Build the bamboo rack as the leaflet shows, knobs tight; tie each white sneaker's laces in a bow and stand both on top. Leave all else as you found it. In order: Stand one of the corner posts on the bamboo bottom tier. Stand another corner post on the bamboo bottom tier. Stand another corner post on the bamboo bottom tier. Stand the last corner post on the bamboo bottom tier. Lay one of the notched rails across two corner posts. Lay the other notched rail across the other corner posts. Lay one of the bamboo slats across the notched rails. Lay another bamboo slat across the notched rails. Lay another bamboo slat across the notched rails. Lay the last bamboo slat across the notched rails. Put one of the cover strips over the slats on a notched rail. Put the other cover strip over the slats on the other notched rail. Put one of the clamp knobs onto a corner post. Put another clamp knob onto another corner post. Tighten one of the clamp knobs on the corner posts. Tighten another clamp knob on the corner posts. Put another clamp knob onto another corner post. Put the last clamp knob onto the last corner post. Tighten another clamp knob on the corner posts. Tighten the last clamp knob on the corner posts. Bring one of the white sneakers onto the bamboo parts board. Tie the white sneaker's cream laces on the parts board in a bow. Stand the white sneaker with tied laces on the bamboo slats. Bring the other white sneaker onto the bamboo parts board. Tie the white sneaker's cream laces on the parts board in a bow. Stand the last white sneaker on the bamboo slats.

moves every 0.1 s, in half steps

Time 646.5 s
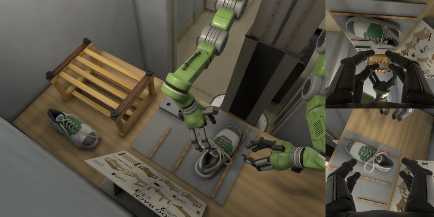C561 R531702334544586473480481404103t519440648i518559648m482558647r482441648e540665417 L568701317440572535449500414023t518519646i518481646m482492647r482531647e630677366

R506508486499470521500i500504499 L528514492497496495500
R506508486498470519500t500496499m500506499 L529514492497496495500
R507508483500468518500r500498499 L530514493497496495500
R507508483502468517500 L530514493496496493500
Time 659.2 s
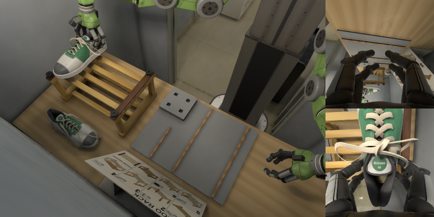C561 R409690442485596477417500555069t519460646i518545647m482543647r482458646e495637454 L589713310448582523459500409023t518519646i518481646m482492647r482531647e635681368

hold
hold
hold
R503502501
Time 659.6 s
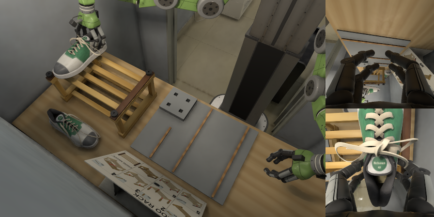C561 R409690442484596477417500555069t519460646i518545647m482543647r482458646e496638454 L589713310448582523459500409023t518519646i518481646m482492647r482531647e635681369

R504510500
R504514500
R504512500
R504512500
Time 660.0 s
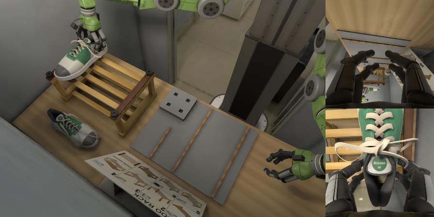C561 R409693442484596477417500555069t519460646i518545647m482543647r482458646e496639454 L589713310448582523459500409023t518519646i518481646m482492647r482531647e635681369

R505514502
R505514502
R505512502
R504506500
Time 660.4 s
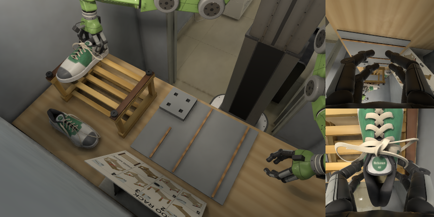C561 R409697442485596477417500555069t519460646i518545647m482543647r482458646e496641454 L589713310448582523459500409023t518519646i518481646m482492647r482531647e635681369

hold
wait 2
R504500498
Rt500523495i500463492m500464492r500536492
Rt500501501i500488501m500489501r500510501
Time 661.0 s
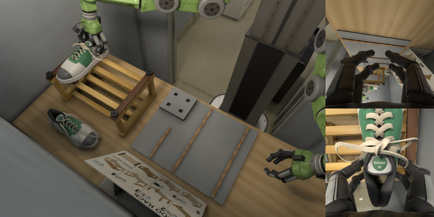C561 R409697442485596477417500555069t519460646i518545647m482543647r482458646e496641453 L589713310448582523459500409023t518519646i518481646m482492647r482531647e635681369

R503498501t500483501i500511501m500513501r500486501
Rt500478500i500516500m500518500r500481500
Rt500480498i500519498m500520498r500480498
Rt500492498i500509498m500510498r500490498
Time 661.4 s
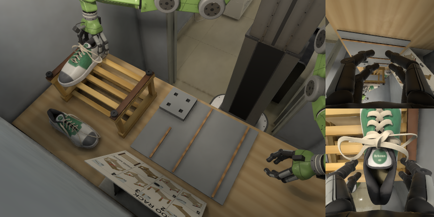C561 R409697442484596476417500555103t519440647i518559647m482559647r482441647e497642454 L589713310448582523459500409023t518519646i518481646m482492647r482531647e635681369

R503496501500500500500t500499499m500503499r500498499
Rt500501500i500499500m500499500
hold
hold
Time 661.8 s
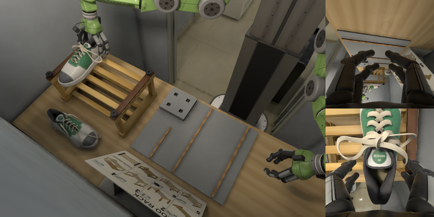C561 R409697442484596477417500555107t519439646i518561646m482562646r482438646e496642454 L589713310448582523459500409023t518519646i518481646m482492647r482531647e635681369

hold
Rr500501501
hold
R504498500
R505498497
hold
